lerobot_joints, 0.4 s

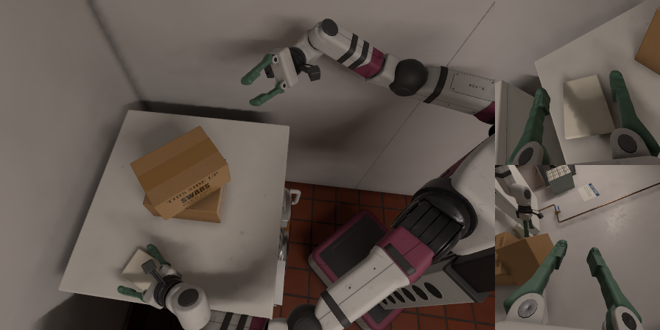R joints 92 -12 34 101 -61 60, 503 288 1180, -18 98 12, 57 0 82, 36. L joints -9 74 48 -40 22 -65, 410 728 907, 81 36 -47, 40 -92 0, 100. Torso joints 678. Camera 141 561 1700, 38 -26 -89, -60 -80 -3
{"right_j1.pos": 91.9, "right_j2.pos": -12.5, "right_j3.pos": 34.4, "right_j4.pos": 100.9, "right_j5.pos": -61.4, "right_j6.pos": 60.4, "right_grip.pos": 36, "left_j1.pos": -9.0, "left_j2.pos": 73.8, "left_j3.pos": 48.3, "left_j4.pos": -39.8, "left_j5.pos": 22.1, "left_j6.pos": -64.8, "left_grip.pos": 100, "t1.pos": 677.5}

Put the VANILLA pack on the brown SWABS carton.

{"right_j1.pos": 91.5, "right_j2.pos": -12.5, "right_j3.pos": 35.1, "right_j4.pos": 100.5, "right_j5.pos": -61.3, "right_j6.pos": 60.9, "right_grip.pos": 36, "left_j1.pos": -5.3, "left_j2.pos": 68.7, "left_j3.pos": 44.2, "left_j4.pos": -39.7, "left_j5.pos": 22.7, "left_j6.pos": -71.1, "left_grip.pos": 100, "t1.pos": 677.6}
